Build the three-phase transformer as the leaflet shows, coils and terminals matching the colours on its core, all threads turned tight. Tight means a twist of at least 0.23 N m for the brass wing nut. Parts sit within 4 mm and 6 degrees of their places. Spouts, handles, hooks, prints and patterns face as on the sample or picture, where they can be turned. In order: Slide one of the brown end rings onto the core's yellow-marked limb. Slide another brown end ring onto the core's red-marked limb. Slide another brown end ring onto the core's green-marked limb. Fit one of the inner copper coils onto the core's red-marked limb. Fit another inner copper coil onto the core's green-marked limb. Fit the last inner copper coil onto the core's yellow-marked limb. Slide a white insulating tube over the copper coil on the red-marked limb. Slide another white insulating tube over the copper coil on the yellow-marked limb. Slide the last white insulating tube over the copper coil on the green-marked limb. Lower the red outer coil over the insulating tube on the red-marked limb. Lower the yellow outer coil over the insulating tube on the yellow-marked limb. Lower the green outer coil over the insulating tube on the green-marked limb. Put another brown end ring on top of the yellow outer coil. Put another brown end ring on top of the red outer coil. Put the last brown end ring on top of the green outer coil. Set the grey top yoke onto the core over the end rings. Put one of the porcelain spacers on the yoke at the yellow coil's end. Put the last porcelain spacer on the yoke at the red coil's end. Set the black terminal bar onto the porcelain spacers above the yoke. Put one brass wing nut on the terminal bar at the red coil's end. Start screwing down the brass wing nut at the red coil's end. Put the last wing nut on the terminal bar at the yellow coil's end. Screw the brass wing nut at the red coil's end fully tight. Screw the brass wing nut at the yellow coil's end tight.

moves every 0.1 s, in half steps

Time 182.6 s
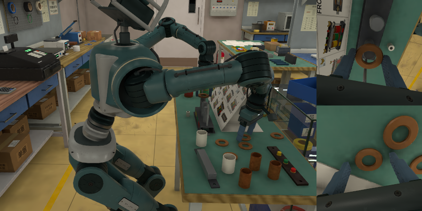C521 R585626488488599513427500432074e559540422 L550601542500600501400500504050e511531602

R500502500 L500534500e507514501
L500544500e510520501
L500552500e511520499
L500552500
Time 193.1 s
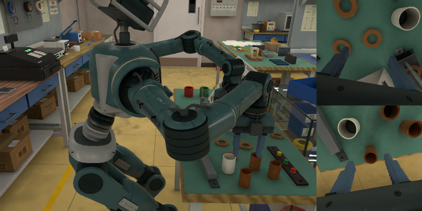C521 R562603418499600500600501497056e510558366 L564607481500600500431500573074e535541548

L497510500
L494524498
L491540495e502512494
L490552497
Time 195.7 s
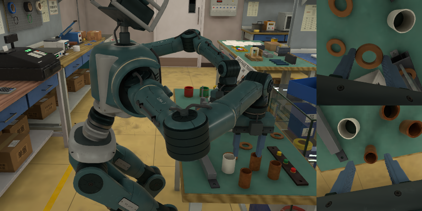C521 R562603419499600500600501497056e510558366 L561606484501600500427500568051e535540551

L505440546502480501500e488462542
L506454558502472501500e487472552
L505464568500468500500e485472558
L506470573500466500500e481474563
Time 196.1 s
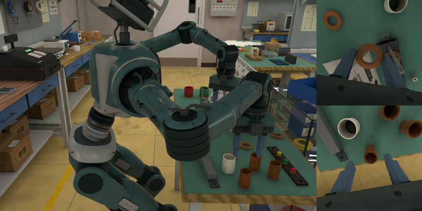C521 R562603419499600500600501497056e510558366 L562596497501600500414501551051e532532562

L507472577502464501500e478478563
L507472577502464501500e476482561
L506472576502464501500e473482559
L506474573500464500500e472482555
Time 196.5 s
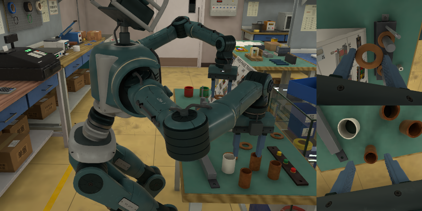C521 R562603419499600500600501497056e510558366 L563590514500600500403500526051e527528576

L507476569500466500500
L506478561502472501500
L504482548502478501500
L502490531500486500500
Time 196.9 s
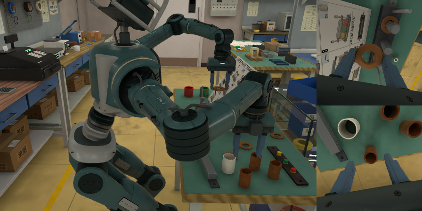C521 R562603419499600500600501497056e510558366 L563586525500600500400500506051e521526585

L503494518500492500500
L501496508
L500498503500498500500
hold
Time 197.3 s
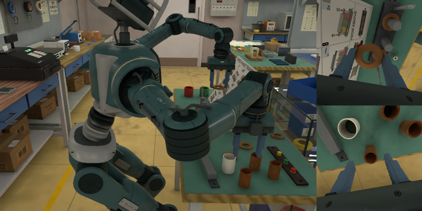C521 R562603419499600500600501497056e510558366 L563585527500600500400500503051e520526587

hold
R500506497 L493504499
R501516493 L484506500
R499526489 L470508501e488492511
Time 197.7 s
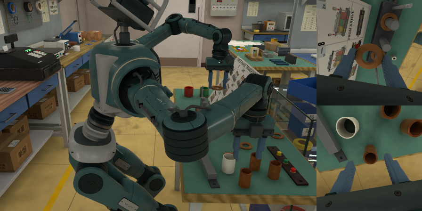C521 R562606418499600500600501497056e509558366 L561586527500600500400500503051e520526588

R500536484 L457514501e484490515
R499540486 L452524501
R501538490 L456536499
R500534494 L469548500
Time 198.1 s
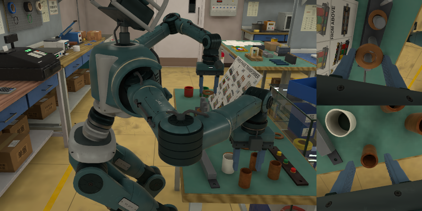C521 R562614415499600500600501497056e507560365 L551593527500600500400500503050e517525591

R500528497 L483552501
R500520500 L492544501
R500510500501500498474 L498534499
R500504500 L501532498e507506495
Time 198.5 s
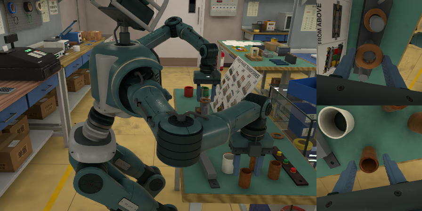C521 R562618415500600500600500497046e506560365 L550602527500600500400500503050e519530592

R500502500 L500536500
L500544500
L500552500
L498552499
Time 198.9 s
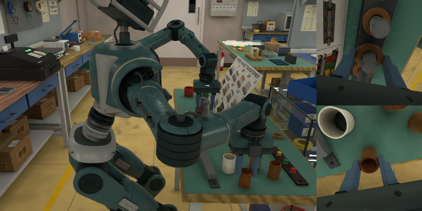C521 R562618415500600500600500497034e506560365 L550612527500600500400500503051e521533591

R500500500500500500495 L498546499
L498534499
L500520500
L501508498
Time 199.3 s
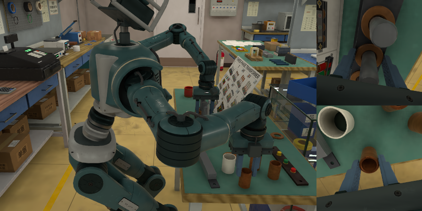C521 R562618415500600500600500497034e506560365 L550619527500600500400500503051e523537591

hold
hold
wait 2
R500490500 L500502500500500500517
R500474500 L500500500
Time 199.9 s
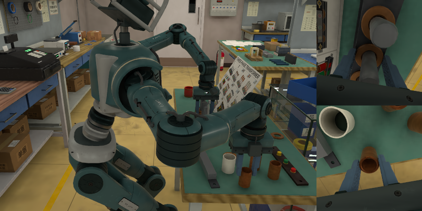C521 R562616415500600500600500497034e506560365 L550619527500600500400500503055e523537591

R500450503 L500490500
R499430507 L500472500
R497422519 L500448500e486468504
R494424532 L500426500e480458504
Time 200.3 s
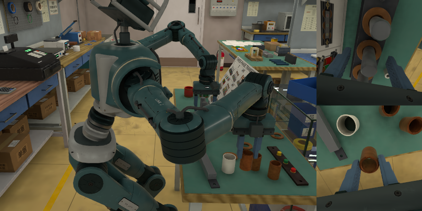C521 R561601418500600500600500497034e508559365 L550610527500600500400500503067e522534591

R490434549 L503408503e475458508
R485448566 L503400508e474462509
R481464584e556456527 L507410519e473466513
R479474595 L514424533500500500495e472474518
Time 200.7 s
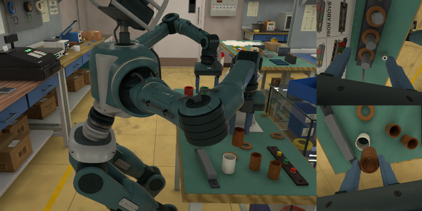C521 R558591433500600500600500497034e518552370 L551590530500600500400500503067e516526593

R477480601 L522442551
R476482605 L529458564
R477482607 L538474582
R477482607e568444577 L543486595
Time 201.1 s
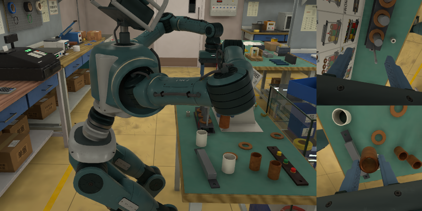C521 R553587456500600499600500497034e534541382 L558582546500600499400500503062e510525600

R477482607e562444585 L543494597
R478482605e555450592 L541496593503500500500
R478482605e549454597 L536496581
R477482607e542458602 L528498566
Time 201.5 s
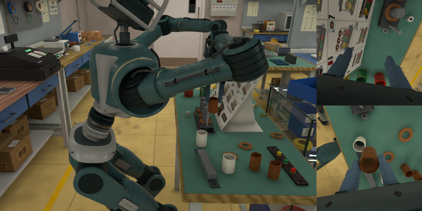C521 R548583479500600499600500497034e546529402 L566580564500600500400500503062e506529606

R477480607e534462605 L518498544
R477480607e526468609 L512500526
R480482604e515472605 L507500511
R479484598e508478599
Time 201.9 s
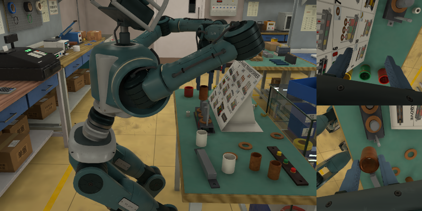C521 R543579502500600499600500497034e552522426 L568580570500600500400500504062e505530607

R481484584e501482585
R485488566
R491492545
R496496526 L500500500
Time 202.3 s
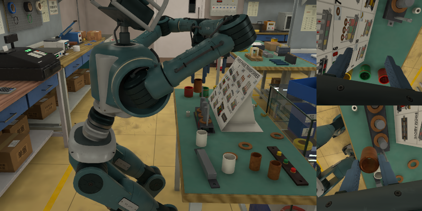C521 R540577515500600500600500497034e552519441 L568580569500600500400500503062e505530607

R498498512
R500498503
hold
hold
R505502497
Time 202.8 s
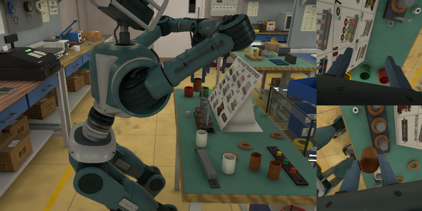C521 R540577516500600500600500497034e552519442 L568580570500600500400500503062e505530607

R514504493
R524510487
R533516483
R536526483
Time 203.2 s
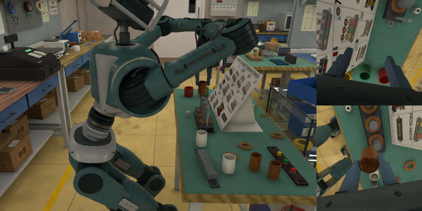C521 R546580513500600500600500497034e553521439 L568580569500600500400500503062e505530607

R534536485
R523544488
R512550492
R505542497
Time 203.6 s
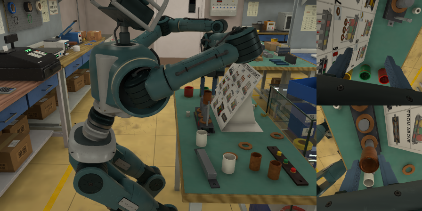C521 R550590511500600500600500497034e556526437 L568580570500600500400500503062e505530607

R501532498
R500528500
R499530502
R497538500e505510507
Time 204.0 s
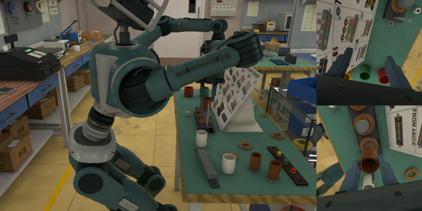C521 R550597511500600500600500497034e557530437 L568580570500600500400500503062e505530607

R498546499e506514505
R500546500e508520506
R500542500e508520506
R498530499e505514504
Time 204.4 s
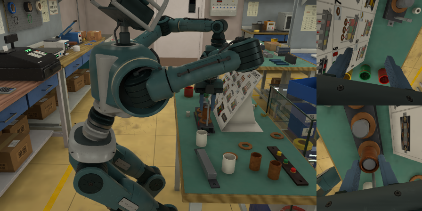C521 R550607511501600500600499497034e559533439 L568580570500600500400500503062e505530607

R500518500e503508503
hold
hold
hold
R498500499500500500516 L493504499
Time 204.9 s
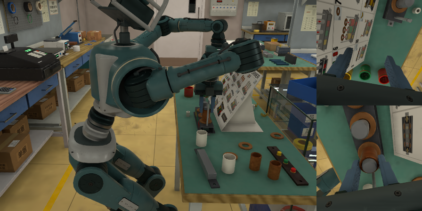C521 R550608511501600500600499497034e559534439 L568580569500600500400500503062e505530607

L484508497
R500490500 L473514495
R502476501 L462522492e479500516
R501452498 L449528488
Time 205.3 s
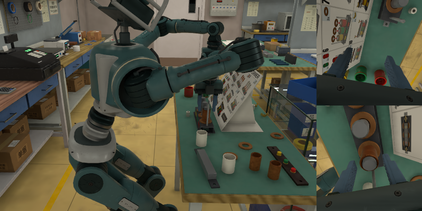C521 R550606511501600500600499497050e559533439 L563584568500600500400500503062e502531610

R501432496 L442532488
R508428488 L447530489
R514432478499498502506 L455526491
R523448461 L470518492
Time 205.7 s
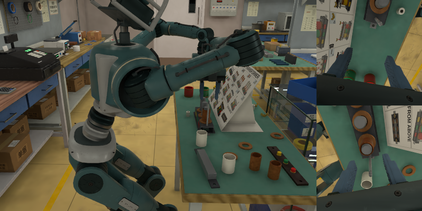C521 R552591508500600500600500497051e556528434 L551590566500600500400500503062e496533615

R530466447500496500500 L483510496
R539488430500494500500e489504430 L491504498
R543506419500492500500e487514423
R547516411500492500500e484524418
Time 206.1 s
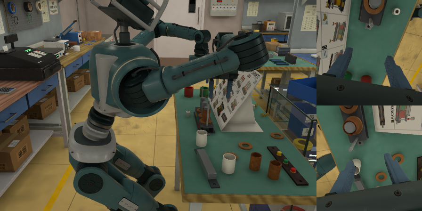C521 R560587494500600500600500502056e554529419 L549592565500600500400500503062e495534616

R550520408500492500500
R550522408498494499500
R550522408497492500500
R551522407499492502500
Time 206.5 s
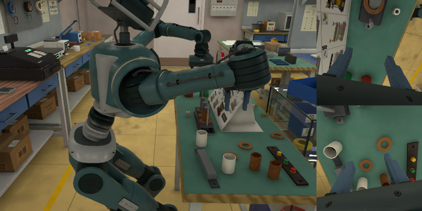C521 R570592473500600500600500508056e549536402 L549592565500600500400500503062e495534616

R551522407500492500500
R551522407498492499500e468520449
R550522408498492499500
R551520407500492500500
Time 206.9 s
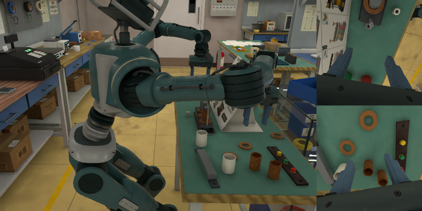C521 R582597453499600500599501514056e542542389 L549592565500600500400500503062e495534616

R551522407500492500500 L500502500
R550522411498494499500
R547520414498494499500
R538516427500494500500
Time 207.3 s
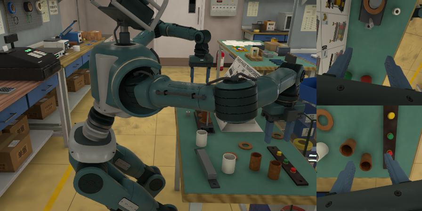C521 R592601433499600500598501519056e537547383 L549592565500600500400500503062e495534616

R531512442498494499500
R523508461
R514506478
R506502490
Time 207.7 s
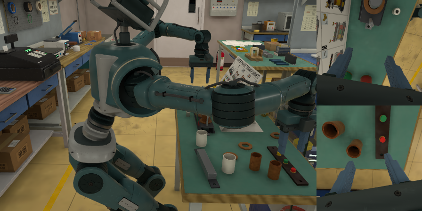C521 R597603423499600500598501521056e536549381 L549592565500600500400500503062e495534616

R501500496500500500500
R500500500
hold
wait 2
B500501499
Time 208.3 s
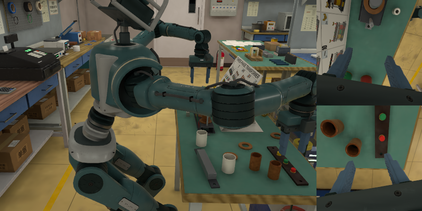C521 R598604423499600500598501521056e536549381 L549592565500600500400500503062e495534616

B500505496
B501511492
B502517488
B503521485
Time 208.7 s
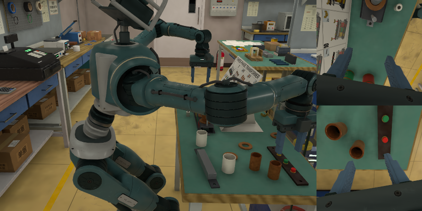C521 R595604425499600500598501519056e533549384 L550592568500600500400500506062e497534619

B504525482
B505529479
B505532477
B505534475
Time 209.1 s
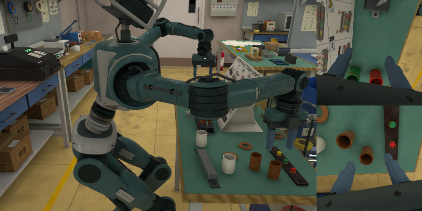C521 R589604429499600500599501512056e525549392 L554592575500600500401500513062e504534629

B506535474
B506535474
B506535474
B505533476
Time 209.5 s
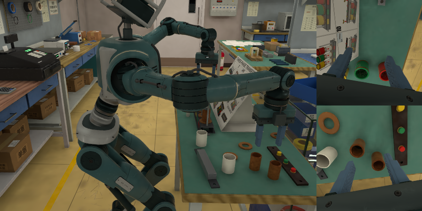C521 R583604435499600500600501504056e516549403 L560592583500600500402500521062e515534641

B505531477
B504528479
B503524482
B503519486
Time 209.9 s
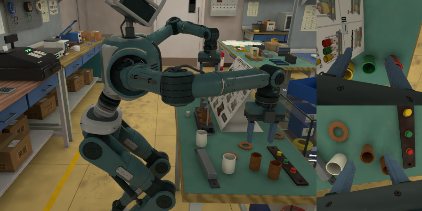C521 R579604439499600500600501498056e509549412 L564592589500600500404500527062e523534650

B502515490
B501510493
hold
hold
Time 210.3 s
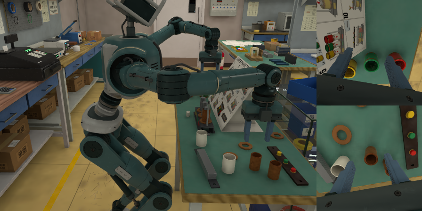C521 R577604441499600500600501496056e507549416 L565592591500600500404500528062e526534653

hold
hold
hold
R500506497
R499514492
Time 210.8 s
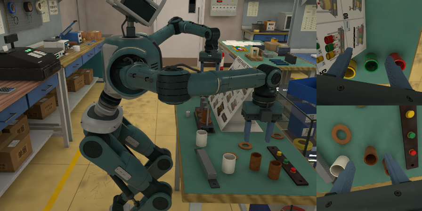C521 R577604441499600500600501496056e507549416 L565592590500600500404500528062e526534653

R499526486
R500534482
R499540483
R499540489
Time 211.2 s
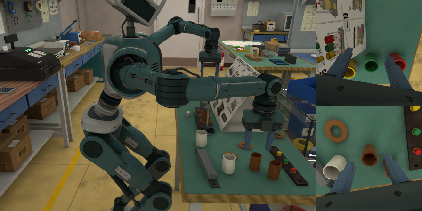C521 R577611437499600500600501496056e506551415 L565592590500600500404500528062e526534653

R500534494
R500526497
R500518500
R500510500
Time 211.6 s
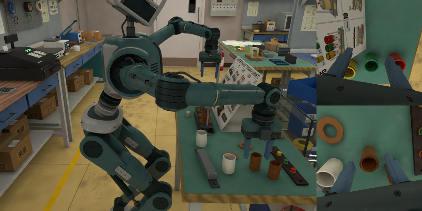C521 R577617436499600500600501496056e506553415 L565592590500600500404500528062e526534653

R500504500
R500502500
R500500500500500500474
hold
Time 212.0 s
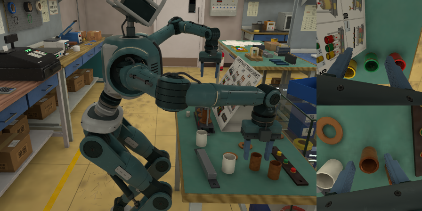C521 R577618436499600500600501496056e506553415 L565592590500600500404500528062e526534653

R502500501
hold
hold
hold
hold
R500500500500500500496
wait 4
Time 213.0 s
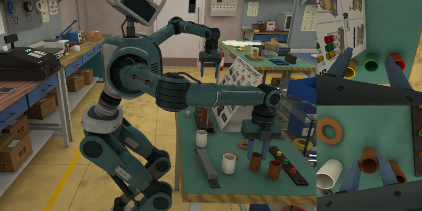C521 R577618436499600500600501496034e506553415 L565592590500600500404500528062e526534653

R500488500 L503500508
R500474500 L510498519500498500500
R499450502 L518498537500494500500
R498432506 L525498553500492500500
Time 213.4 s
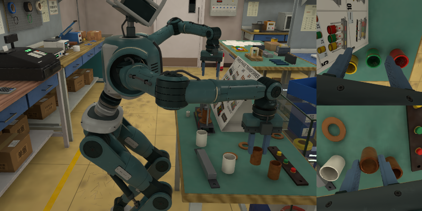C521 R577610436499600500600501496034e506552415 L568592596500600500403500525062e525535655

R496420517 L538500569500490500500
R490420531e497472503 L550504577499490502500
R482432545 L566512570496492502500
R476444561 L581516559496494499500e516508490
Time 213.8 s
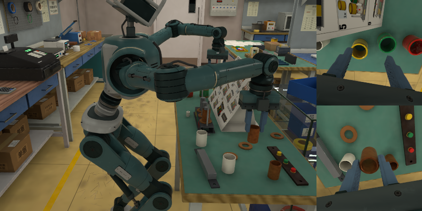C521 R574594445500600500600500496034e505547415 L581593612499600498402499519062e522539658

R471460577 L593522542497494500500e535504472
R464470588 L599524529498492499500e550508456
R462476594 L599530516501488498500e557514446
R461476598 L596532508504484498500e563520435
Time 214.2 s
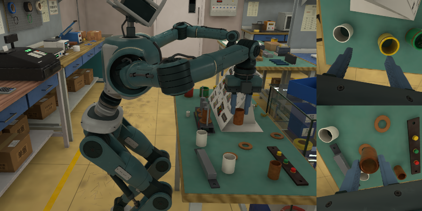C521 R566588464500600499600500496034e508543417 L602598618499600497401499511062e532541650

R461476601 L582530502504486498500e556518435
R462478599 L565524501504488498500
R461478598 L545516499504492498500
R460478600e538464538 L528510498503496497500
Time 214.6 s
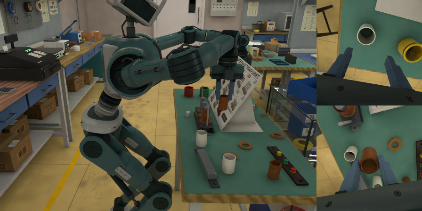C521 R558583486500600499600500496034e515538423 L614603619499600500400499504062e542545637

R461476601e539456547 L513504498
R461478598
R461480598 L501500498
R462484599 L501500498
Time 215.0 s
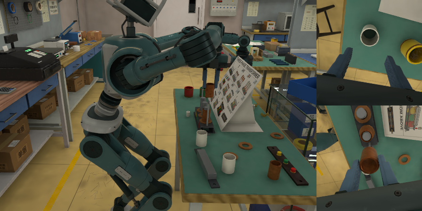C521 R549578507500600499600500496034e524529435 L616603619500600500400500503062e543545636

R464488598
R463490592e533464573
R469494579
R475496563
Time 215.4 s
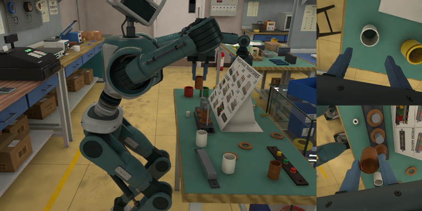C521 R542577526500600499600500496034e532521451 L615603619500600500400500503062e543545636

R483498541
R492500525
R497500510
R500498503
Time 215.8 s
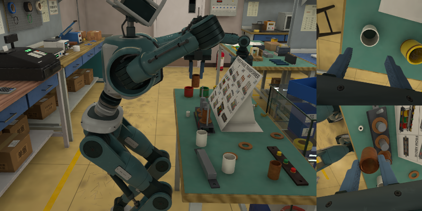C521 R540577531500600499600500496034e534520457 L616603619500600500400500503062e543545636

R500498500
hold
R501500498
R505502497
R514504493
